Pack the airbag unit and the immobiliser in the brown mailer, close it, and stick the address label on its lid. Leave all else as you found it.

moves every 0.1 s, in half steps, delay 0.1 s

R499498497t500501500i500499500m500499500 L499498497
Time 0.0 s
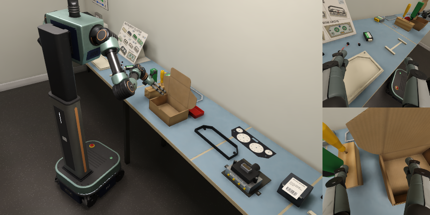C536 R507741646565569532544501410126t500425646i512574647m488574647e457690549 L374740779586548481485487402126t500575645i512426647m488426647e294699718

R501496489495504497500t500503501i500498501m500498501 L505488494501498503500
R505494478483508494500t500510504i500492503m500492503 L517470489503494508500
R506496471477512493500t500502500i500499500m500499500 L530452482503488515500
R502502470476514494500t500508503i500494502m500494502 L542438475504484518500
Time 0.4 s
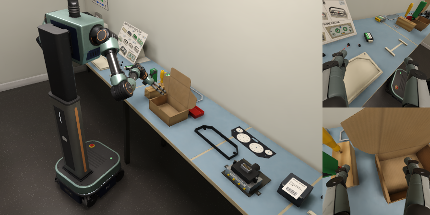C536 R508740643568569524540492409122t500430648i512570648m488570648e454693550 L377736777584552484489487401126t500575645i512426647m488426647e291697717

R499510472479514496500t500498497i500501498m500501498 L549428471506482519500
R497518476481514497500t500500498i500499498m500499498 L554422469507480522500
R497520480481512497500i500500498m500500498 L554424469506480523500
R494522481483512498500t500503499i500497499m500497499 L553424471504480522500
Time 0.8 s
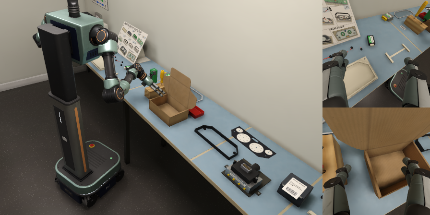C536 R507743637571570505530477407119t500431646i512568647m488568647e441704558 L387721772576565499505492400126t500575645i512426647m488426647e286693717

R495526479485512499500t500504500i500496500m500496500 L552426473505482521500
R498530479487512500500t500504500i500495500m500495500 L550430474505482521500
R501532476489510499500t500503500i500495500m500495500 L541442478504484518500
R505532473493508501500i500495500m500495500 L530454482503488513500
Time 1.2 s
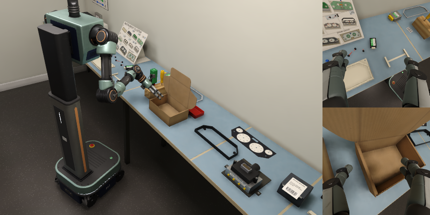C536 R507749633571570491522466408110t500435646i512563647m488563647e431711566 L398707766564576511520498402126t500575645i512426647m488426647e303703719

R503524468t500502500 L515472488501492507500
R499510463t500503500
R496500460t500501500i500498500m500498500
R493498461t500505501i500495501m500495501
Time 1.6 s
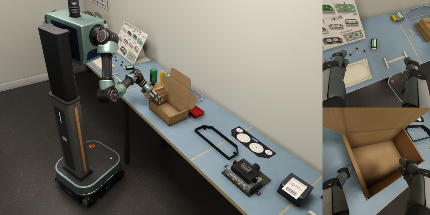C536 R507754626571570488520464409104t500438646i512559647m488559647e432708562 L401702765560579515525500403126t500575645i512426647m488426647e317707719

R496498460
R499500459t500506501i500495501m500495501 L501500498
R500498462t500500499i500503499m500503499
R497498462
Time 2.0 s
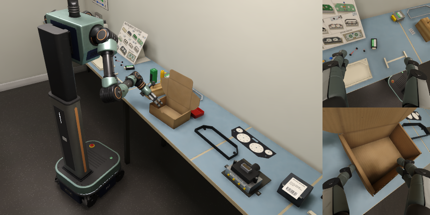C536 R506754617571570488520465409095t500442647i512555648m488555648e439699551 L401702765560579515524500403126t500575645i512426647m488426647e318708719

R497498471t500497499
Rt500499499
L498498499
hold
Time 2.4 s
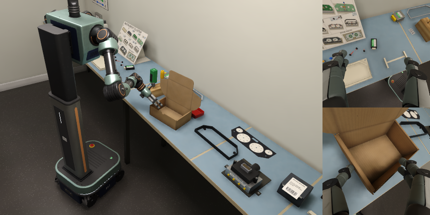C536 R506754613571570488520465409102t500439645i512559646m488559646e445691546 L401702764560579515524500403126t500575645i512426647m488426647e318708719

Rt500501500
hold
hold
R498498495t500501501 L497496496
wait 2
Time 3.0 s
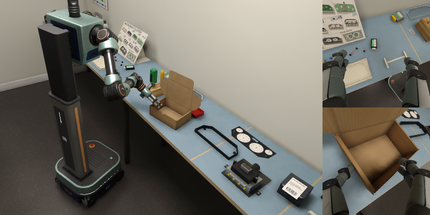C536 R506754613571570488520464409102t500439645i512559646m488559646e445691546 L401702764560579515524500403126t500575645i512426647m488426647e318708719

R497494501
R496474507
R496454516
R495448518
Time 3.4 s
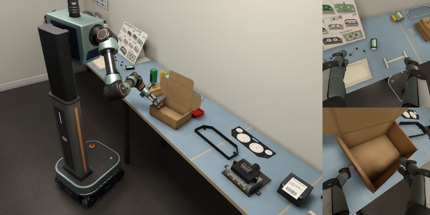C536 R506751613571570488520464409102t500440646i512559646m488559646e447690545 L401702764560579515524500403126t500575645i512426647m488426647e318708719

R494454515
R495474509
R497490501
hold
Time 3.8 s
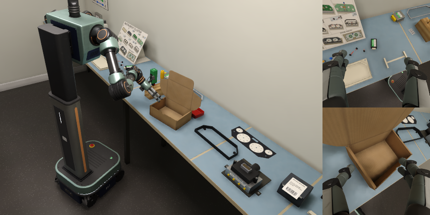C536 R505743617571570488520464409101t500440646i512559646m488559646e452689546 L401702764560579515524500403126t500575645i512426647m488426647e318708719

hold
hold
B500505500
B500514500
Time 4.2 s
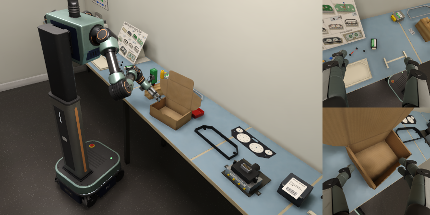C536 R505742617571570488520464409101t500440646i512559646m488559646e452688546 L401702764560579515524500403126t500575645i512426647m488426647e318708719

B500524500
R491494504 L489500503500500500500 B501533499
B501542499
L492500503 B501550499
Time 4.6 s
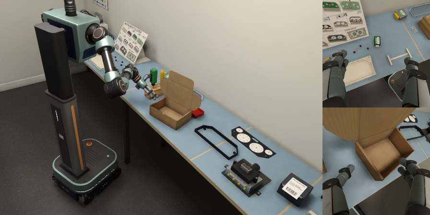C536 R496743623571570488520465409101t500440646i512559646m488559646e444689551 L392702771560579515524500403126t500575645i512426647m488426647e310707725

B501556499
B501561499
B501563499
L498498499 B501567499
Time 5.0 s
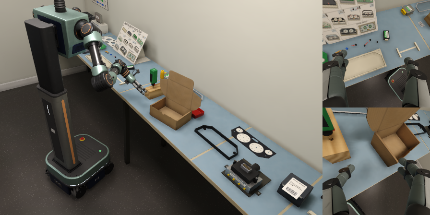C536 R476743638571570488519464409101t500440646i512559646m488559646e425689566 L372702786560579515524500403126t500575645i512426647m488426647e291708740

B501568499
B501567499
B501565499
B501560500
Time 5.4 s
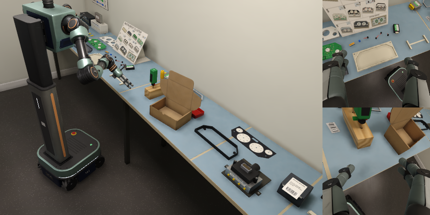C536 R452742656571570488519464409101t500440646i512559646m488559646e401689583 L349702805560579514524500403126t500575645i512426647m488426647e268708758

R502500496500500500500 B501556500
B501551499
B500542499
B500535499
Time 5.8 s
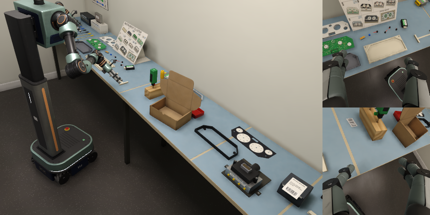C536 R432742670571569487519464409101t500440646i512559646m488559646e381689599 L329702819560579514523500403126t500575645i512426647m488426647e248708773

B500526500
B501517500
hold
hold
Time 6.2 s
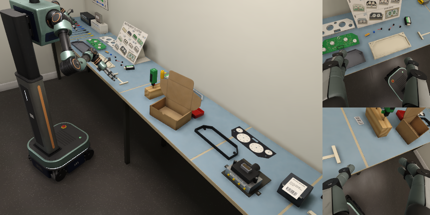C536 R424742677571569487519464409101t500440646i512559646m488559646e371689606 L321702825560579514523500403126t500575645i512426647m488426647e239708781

hold
hold
hold
hold
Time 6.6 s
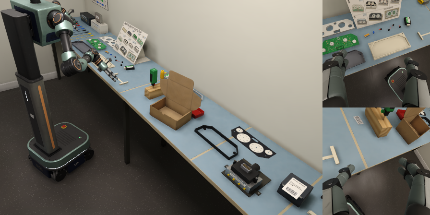C536 R426743676571570487519464408101t500440646i512559646m488559646e371689606 L323702824560579514523500403126t500575645i512426647m488426647e239708781

hold
hold
hold
hold
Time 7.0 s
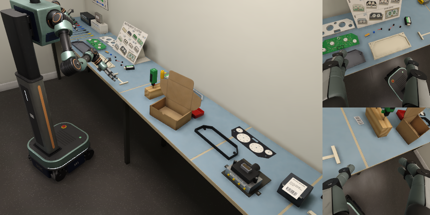C536 R425742676571569487519464409101t500440646i512559646m488559646e371689606 L322702825560579514523500403126t500575645i512426647m488426647e239708781

R501496523502500501500
R505494552504500505500t500502500i500497500m500497500
R508494576507500508500t500505501i500495501m500495501
R510494593507498508500t500503500i500496500m500496500
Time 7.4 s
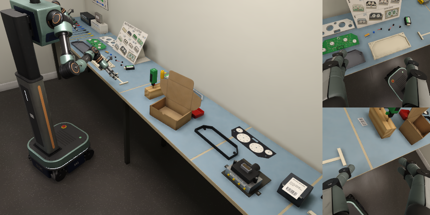C536 R426742683569572489519467408099t500441646i512558646m488558646e366697611 L322702825560579514523500403126t500575645i512426647m488426647e239708781

R513494601509498509500t500503500i500496500m500496500
R513492601509498509500t500502499i500496500m500496500
R513492601509498509500i500496500m500496500
R510494598509498509500t500502500i500495500m500495500
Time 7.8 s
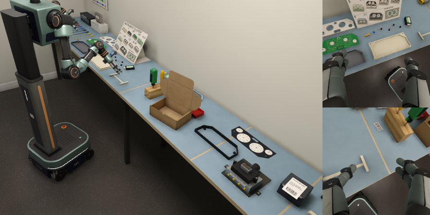C536 R429741706564577494523474406090t500445646i512553647m488553647e357716638 L322702825560579514523500403126t500575645i512426647m488426647e239708781

R512492599510498507500t500503500
R513492597510498507500t500504500i500495500m500495500
R512494599509498509500t500504500i500496500m500496500
R514494599509500509500t500504500i500495500m500495500
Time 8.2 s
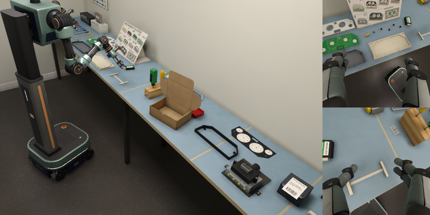C536 R432740729559581500525482405082t500448645i512548647m488548647e356721664 L322702825560579514523500403126t500575645i512426647m488426647e239708781

R515492598509500509500t500503500i500496500m500496500
R512492599511498510500t500503500
R512494599511498510500t500503500
R513494597510498507500t500504500
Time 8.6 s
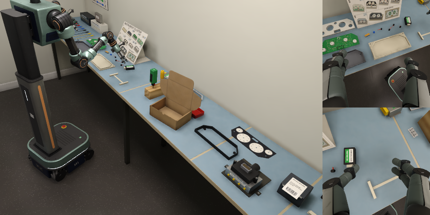C536 R436739751552585506527490404075t500452645i512544647m488544647e360718686 L322702825560579514523500403126t500575645i512426647m488426647e238708781

R514492599510498507500t500501500i500498500m500498500
R513496597509498509500t500506500i500494500m500494500
R513518574507500508500t500502500i500499500m500499500
R515542555506500505500i500501500m500501500
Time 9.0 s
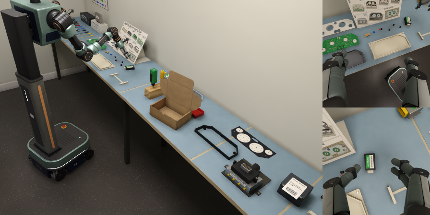C536 R439739773547588511528497404067t500456646i512541647m488541647e366711703 L322702825560579514523500403126t500575645i512426647m488426647e238708781

R514568525
R512582506
R510574498
R508548497
